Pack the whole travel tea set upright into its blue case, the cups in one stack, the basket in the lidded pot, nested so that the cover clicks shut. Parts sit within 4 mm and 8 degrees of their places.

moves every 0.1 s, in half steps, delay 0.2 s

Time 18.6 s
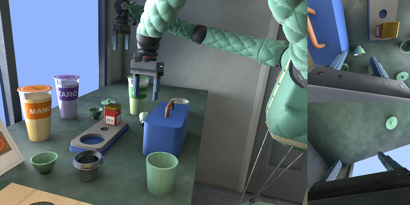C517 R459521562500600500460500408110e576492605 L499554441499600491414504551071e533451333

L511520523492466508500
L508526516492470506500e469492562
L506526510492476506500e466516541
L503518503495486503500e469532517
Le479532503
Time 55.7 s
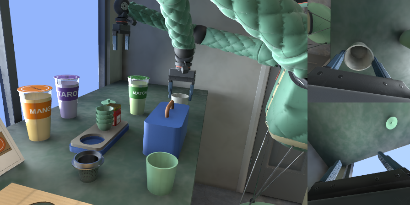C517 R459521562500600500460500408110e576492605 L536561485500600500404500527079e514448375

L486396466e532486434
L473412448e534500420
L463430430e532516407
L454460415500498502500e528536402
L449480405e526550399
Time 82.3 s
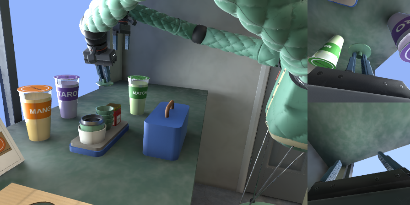C517 R459521562500600500460500408110e576492605 L457546465510591539404499527017e520463343

L510496396500500500500
L511498394
L511496394
L512496396
L512496396
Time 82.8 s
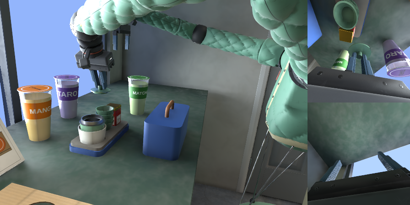C517 R459521562500600500460500408110e576492605 L460546436510591540404499527017e533471320

L510498396
L512502400
L511508412
L508514430
L505520452
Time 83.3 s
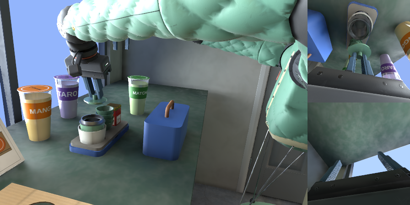C517 R459521562500600500460500408110e576492605 L463547409510591540404499527017e548485301

L504522476
L504514491
L504504499
L504498501
hold
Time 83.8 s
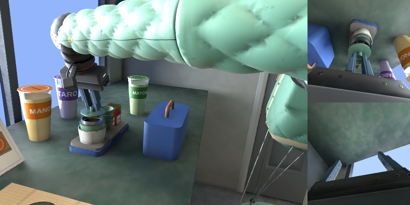C517 R459521562500600500460500408110e576492605 L463552400510591539404500527017e553494295

hold
hold
L500506500
L498516500498500500500
L500516500
L502512500
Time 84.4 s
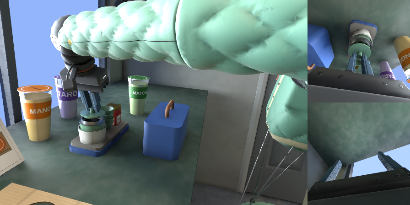C517 R459521562500600500460500408110e576492605 L463554400511591539404500527017e553493295

L504504501
hold
hold
L502496500500500500515
hold
hold
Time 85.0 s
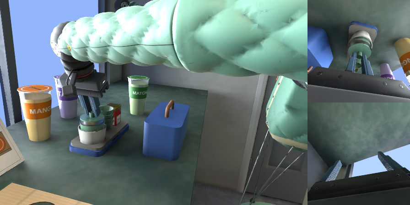C517 R459521562500600500460500408110e576492605 L463556400511592539404500527017e553494296

hold
hold
hold
L508468502498500501500
L518442504496500501514
L548440514491500502500e505496497
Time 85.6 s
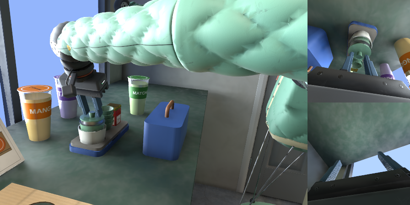C517 R459521562500600500460500408110e576492605 L463556400511592539404500527032e553493296

L583452522485500505500
L603470525480500506500
L607480525478500505500
L609488526476500505500
L610488528476500507500
